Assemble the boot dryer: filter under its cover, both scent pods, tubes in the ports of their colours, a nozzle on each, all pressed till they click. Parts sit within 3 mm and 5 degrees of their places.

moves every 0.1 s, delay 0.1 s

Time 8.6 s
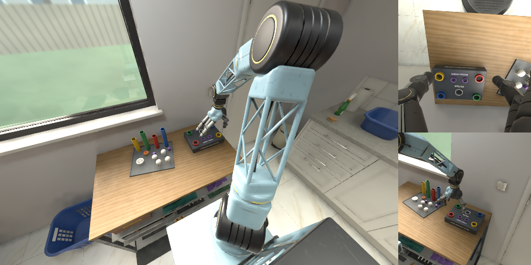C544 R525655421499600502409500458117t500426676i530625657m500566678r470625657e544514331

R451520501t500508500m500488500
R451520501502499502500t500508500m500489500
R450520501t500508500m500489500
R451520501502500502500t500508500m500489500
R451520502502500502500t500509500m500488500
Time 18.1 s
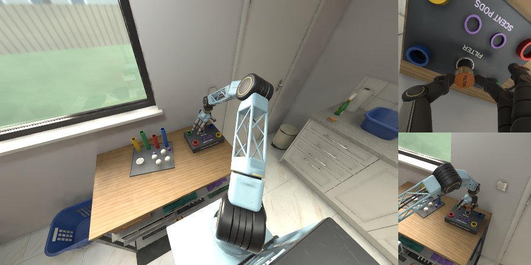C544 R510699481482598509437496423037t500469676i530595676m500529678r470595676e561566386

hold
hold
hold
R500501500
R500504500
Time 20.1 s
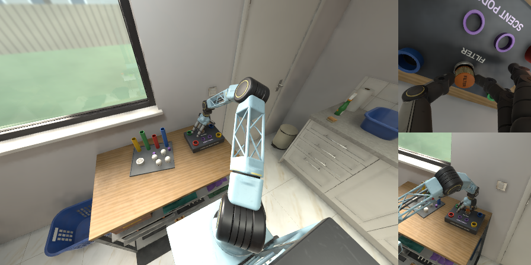C544 R509708481482598509437496423037t500469676i530595676m500529678r470595676e560571390

R500505500
R500505500
R499507500
R499507501
hold
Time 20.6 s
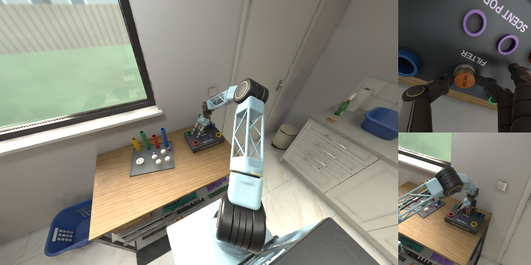C544 R509710481482598509437496423036t500469676i530595676m500529678r470595676e560572390

R500500500
hold
hold
hold
hold
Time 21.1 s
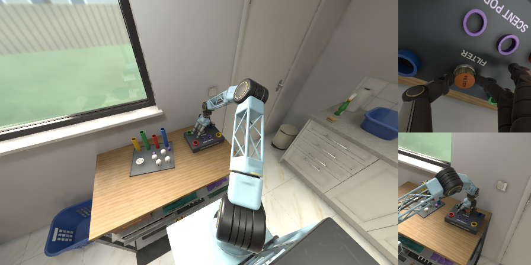C544 R509710481482598509437496423036t500469676i530595676m500529678r470595676e560572390

hold
R500501500t500506498m500490497
R500502500t500502499m500497499
Rt500499500m500501500
hold
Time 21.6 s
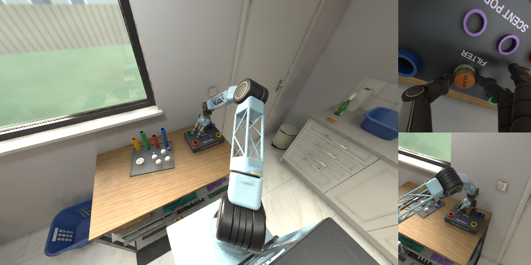C544 R509710481482598509437496423038t500468676i530595676m500530678r470595676e560573390

Rt500499500
Rt500499500m500501500
Rt500496500m500503500
R500496500t500492500i500511494m500508500r500511494
R500487500t500490500i500517491m500510500r500517491
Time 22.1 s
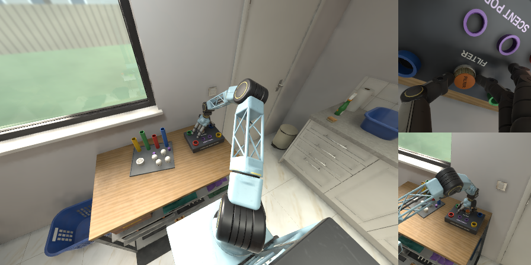C544 R509710481482598509437496423046t500464676i530597675m500533678r470597675e560572390

R498478498t500489500i500519489m500511500r500519489
R492471494t500491500i500516489m500509500r500516489
R482472487499499500500i500510492r500510492
R468479478499499499500i500509493r500509493
R458489470498499498500i500506495r500506495
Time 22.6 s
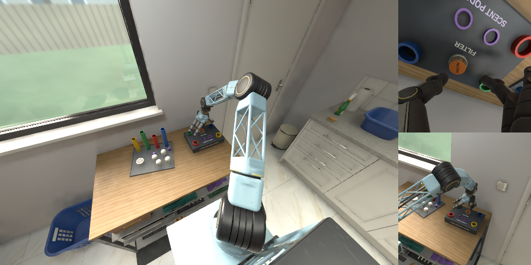C544 R502698476483598509437496422069t500453676i530620661m500545678r470620661e556562385

R453496468498499498500
R454500468498498498500i500502498r500502498
R455502467498498498500
R454502467498499498500
R453503467498499498500i500503497r500503497
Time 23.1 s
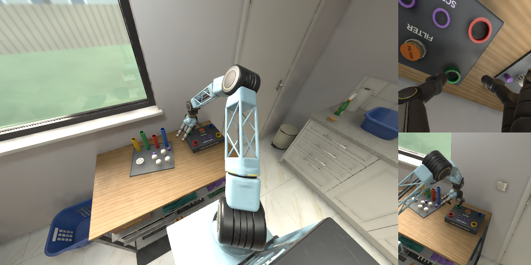C544 R478697459486599506439496421070t500453676i530622659m500546678r470622659e540555383

R454503468498499498500
R454503467498498498500
R454502467498498498500
R454502467498499498500
R454502467498499498500
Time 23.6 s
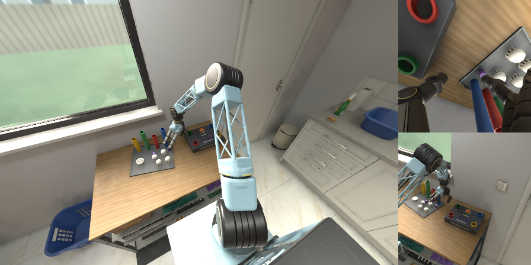C544 R453699441490599502440496420070t500453676i530622659m500546678r470622659e521552380

R454502467
R454502467498499499500
R455503467498498498500
R454503467498498498500
R454503468499499498500
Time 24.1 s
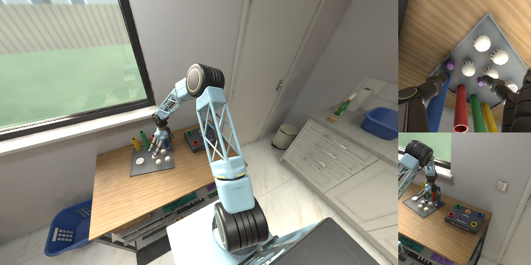C544 R429700424494600499442496418070t500453676i530622659m500546678r470622659e503552376

R454502469499499498500
R453503470498499499500
R451504471498499499500
R450504475499499499500
R449506480499499499500
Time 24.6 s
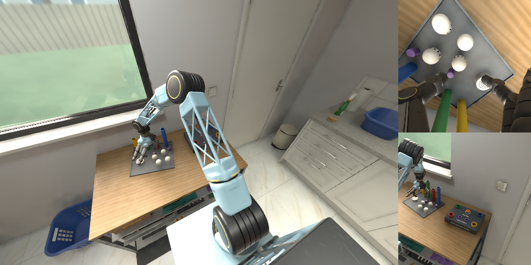C544 R404702409497600497443495418070t500453676i530622659m500546678r470622659e485557372

R449511487
R455518494
R470525497
R485528499
R495524500
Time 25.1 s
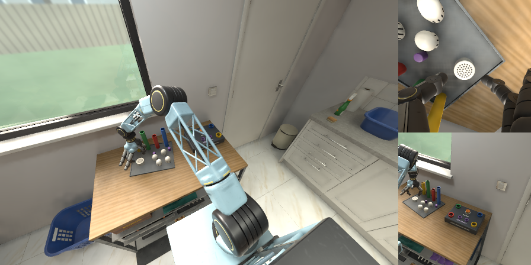C544 R385712405498600496444495418070t500453676i530622659m500546678r470622659e470571372

R499517500
R501508500
hold
hold
hold
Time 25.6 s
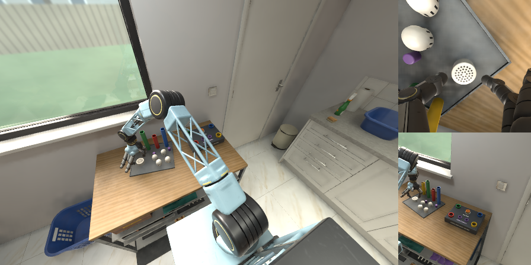C544 R384717405497600496444495418070t500453676i530622659m500546678r470622659e468574373

R501507500
R502515500
R502517500
R500512500
R500506500501500500500
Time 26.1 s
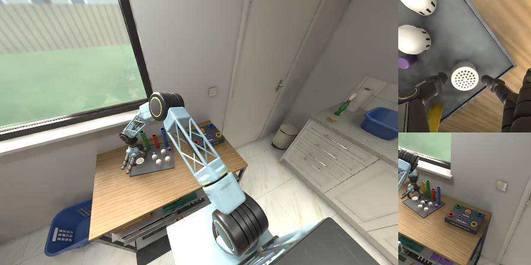C544 R385723406497600496444495418070t500453676i530622659m500546678r470622659e467577374

hold
hold
hold
R500500500t500504500i500502498m500497500r500502498
R500501500t500505500m500495500
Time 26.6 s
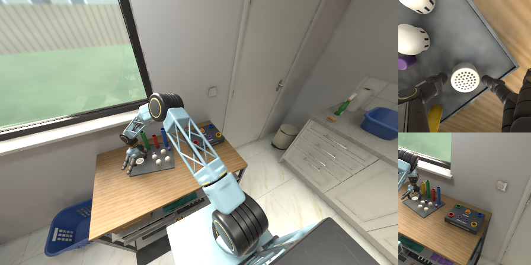C544 R385723406497600497444496418069t500453676i530622659m500545678r470622659e467578374

R500501500t500505500
Rt500505500i500503497m500495500r500503497
Rt500505500m500495500
Rt500505500m500495500
Rt500505500m500495500
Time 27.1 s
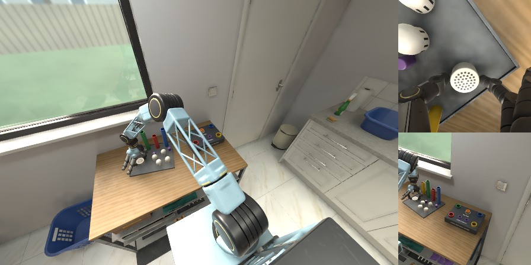C544 R385724406497600497444496417056t500459676i530621660m500539678r470621660e466578374

R500498500t500506499i500503497m500490498r500503497
R500491500t500519495i500500499m500470491r500500499
R501481500t500532489i500497503m500452480r500497503
R501470500t500535487i500494505m500449477r500494505
R503462500t500536487i500494505m500448477r500494505
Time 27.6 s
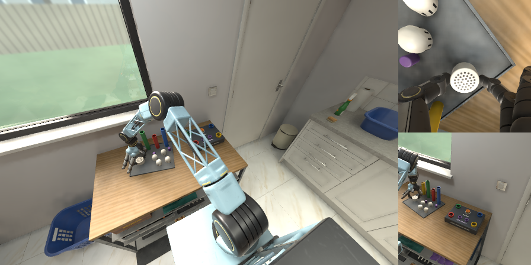C544 R385717406497600497444496417051t500462675i530617664m500536677r470617664e468573373

R510456500i500493505r500493505
R519454501m500448476
R532464504i500496503r500496503
R543478507i500495503r500495503
R549490513
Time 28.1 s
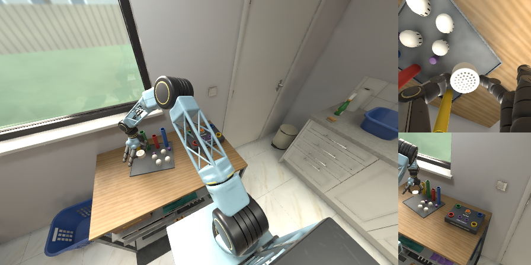C544 R398698407497600497444496417051t500462675i530609670m500536677r470608670e481556370

R549495520i500499501r500499501
R548498525i500497501r500497501
R546499528
R545498529
R544498530i500495502r500495502
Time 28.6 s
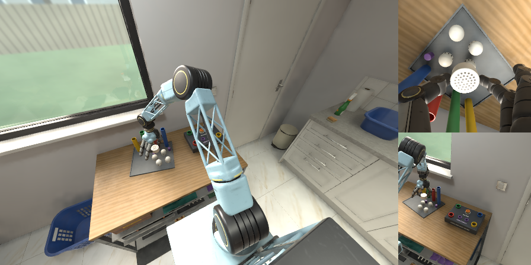C544 R422696419497600497444496417051t500462675i530603673m500536677r470603673e498551374

R544498531i500494503r500494503
R544499532500500499500i500494503r500494503
R544499532i500495502r500495502
R543499532
R543499532
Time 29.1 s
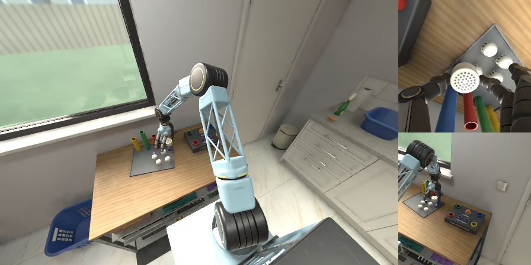C544 R446695436498600496444496417051t500462675i530595676m500536677r470595676e513552378

R544499531
R544499531
R544498531
R543499531
R543499532
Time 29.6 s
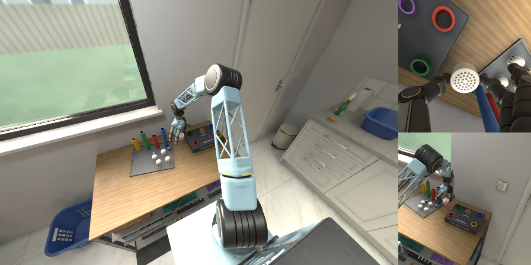C544 R469695452497600496444495417051t500462675i530594676m500536677r470594676e527555383

R544499532
R544499532
R544499531
R543499531
R543500531
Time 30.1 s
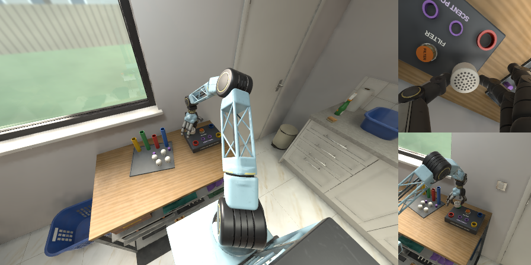C544 R492694469497600496444495417051t500462675i530594676m500536677r470594676e540561387

R541502530
R537503526
R529505521
R517508512
R507512505
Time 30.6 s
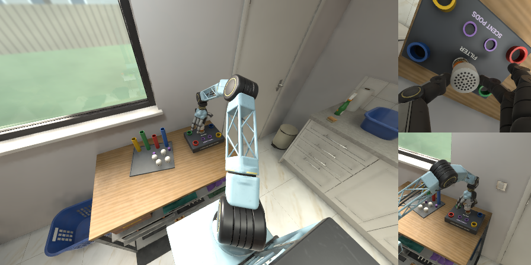C544 R509696481497600496444495417051t500462675i530594676m500536677r470594676e547569391

R502508502
R500503500
hold
R500500499
hold
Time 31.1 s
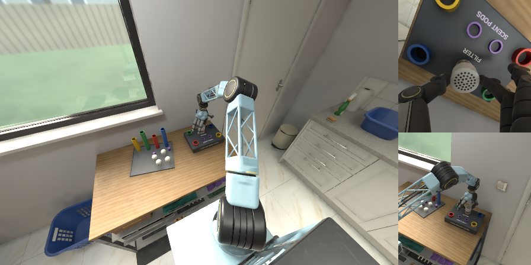C544 R509699481497600496444496417051t500462675i530594676m500536677r470594676e547570391

R500502500
R500504500
R499505500
R499505500
R499505500
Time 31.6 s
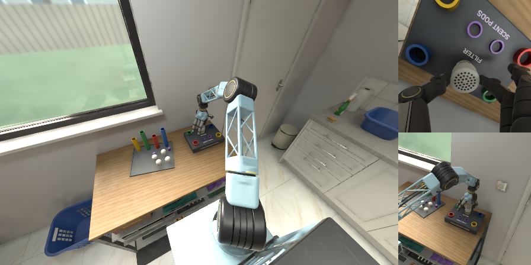C544 R509701481498600496444496417051t500462675i530594676m500536677r470594676e547571392

R500505500
R500505500
R500505500
R500505500
R500505500
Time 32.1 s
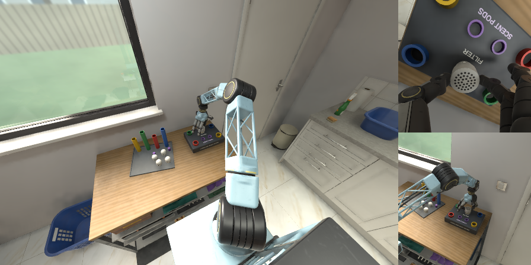C544 R509703481498600496444496417051t500462675i530594676m500536677r470594676e547573393

R500505500
R500505500
R500505500
R500505500
R500505499
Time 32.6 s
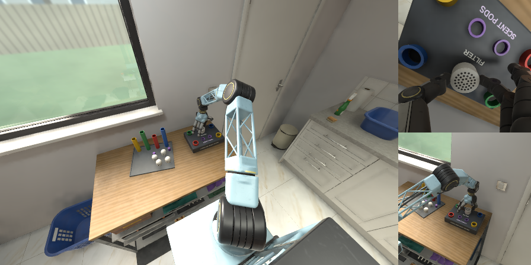C544 R509706481498600496444496417051t500462675i530594676m500536677r470594676e547574393

R500505499
R500505500
R500505500
R500505500
R500505500
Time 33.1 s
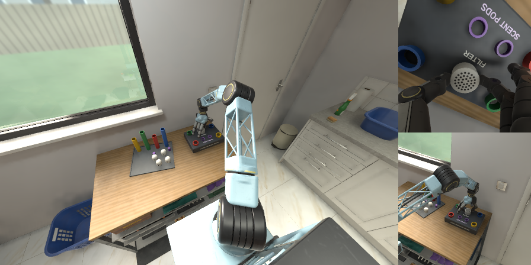C544 R509709481498600496444496417051t500462675i530594676m500536677r470594676e547576394

hold
hold
R500506500
R500509500
R500510500
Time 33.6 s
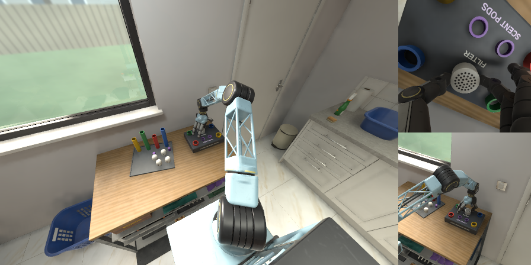C544 R509709482497600497444496417051t500463675i530594676m500537677r470594676e547576395

R500511499
R500512499
hold
R500508499
R500505499
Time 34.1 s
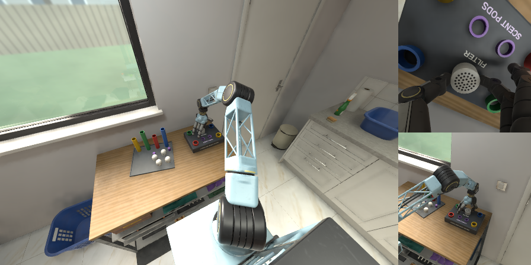C544 R509709482497600497444496417051t500463675i530594676m500537677r470594676e547576395

R500502500
R500499500
hold
R500499500
hold
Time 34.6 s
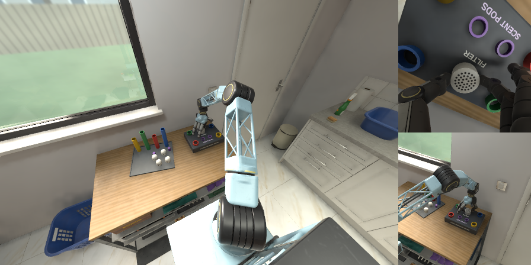C544 R509709481497600496444495417051t500463675i530594676m500537677r470594676e547576394

hold
hold
R500500500t500527492m500459485
Rt500509498m500485497
R500501500t500499500m500500501
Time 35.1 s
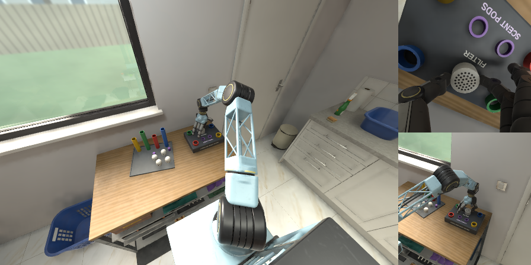C544 R509709481497600496444496417052t500462675i530594676m500537678r470594676e547576394

hold
Rm500500499
R500500499t500499500m500500499
R500492499t500497500m500502500
R500482500t500493500i500510495m500506500r500510495
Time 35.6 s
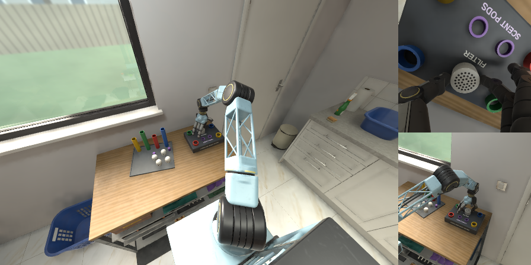C544 R509708481498600496444496417057t500459675i530594676m500540678r470594676e547575394

R500473500t500491500i500517491m500508500r500517491e504488494
R500472499t500493500i500517491m500505500r500517491
R501482500t500497500i500516489r500516489
R500493500t500499501i500514489r500514489
Ri500511491r500511491
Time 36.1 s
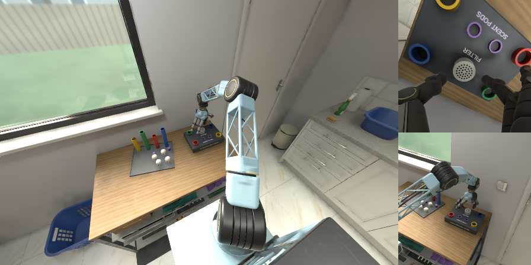C544 R509698481498600497444496417071t500452675i530617663m500546678r470617663e548570391

hold
R500498500t500502500i500504497m500498500r500504497
R500491500t500505500m500495500
R498484499t500509500m500492500
R490483493500501500500t500511500m500490500
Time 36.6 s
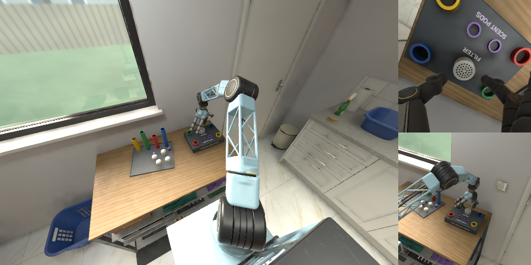C544 R509694481497600496444496417064t500455676i530625656m500542678r470625656e548568390

R480488486500502501500t500512500m500489500
R468496478500504501500t500504500m500497500
R461502472501505502500t500509498i500497503m500487497r500497503
R457505469501505502500t500502500i500499500m500499500r500499500
R458505470501504502500t500504500m500497501
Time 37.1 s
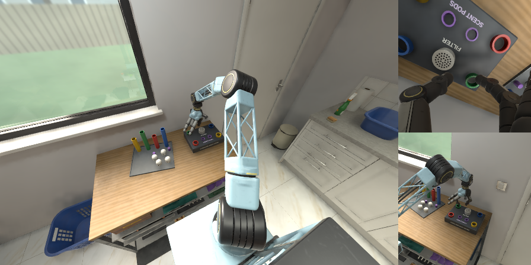C544 R492693470495600498438496422039t500467675i530624658m500529676r470624658e541560386

R457505471500504502500t500505499i500500499m500493499r500500499
R457505470500504502500t500519494i500499500m500472490r500499500
R457505469501505502500t500501500i500505496m500500501r500505496
R457506470501505502500m500508503
R457505470501505502500
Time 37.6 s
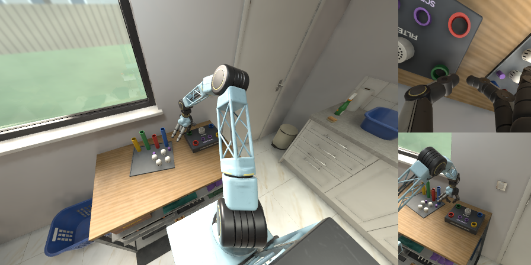C544 R469695454492600501432495427026t500474674i530621661m500522677r470621661e529554382

R458506470501504502500i500505496r500505496
R458505470501504502500
R457505470501504502500
R456506471501505502500
R457506471501504501500
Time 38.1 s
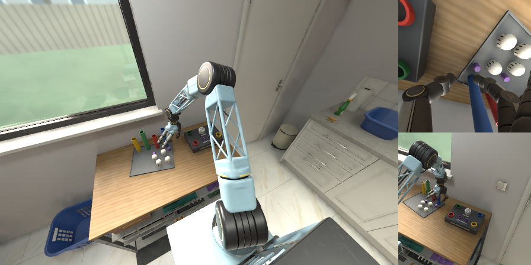C544 R447699439489599504426494433035t500470675i530625657m500528678r470625657e514550377

R456505472501504501500
R455505474501504502500
R453506478501503502500
R452507482501502501500
R452511488
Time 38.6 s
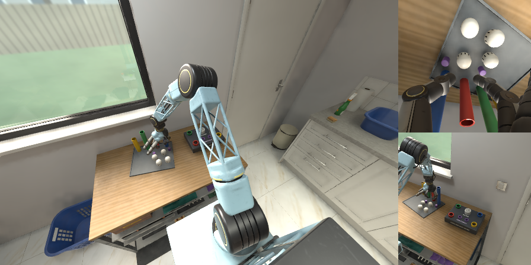C544 R422702427487599506422494438035t500470675i530625656m500528678r470625656e496551373

R456516493
R469523498
R483528499
R494525500
R499518500
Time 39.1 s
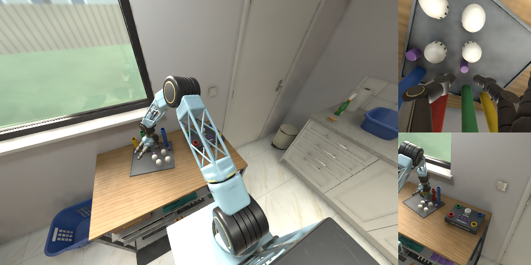C544 R408714425488599506422494438035t500470675i530625656m500528678r470625656e483562375

R501509500
hold
R500500500
hold
R500501500
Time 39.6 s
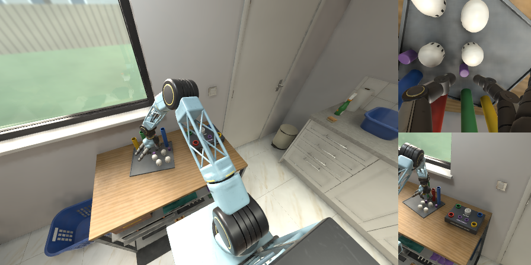C544 R408716425488599506422494438035t500470675i530625656m500528678r470625656e483564376

R500507500
R500513501
R500515501
R500512500
R500506500
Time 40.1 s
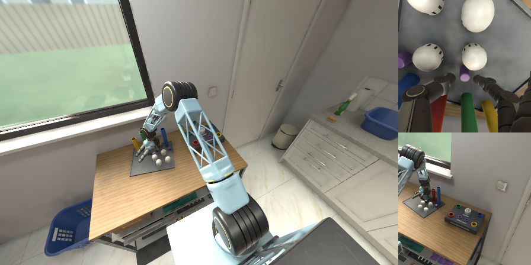C544 R408722425488599506422494438035t500470675i530625656m500528678r470625656e481567377

R500503500
hold
hold
R500500499t500501500m500499500
R501501499t500504500m500495500
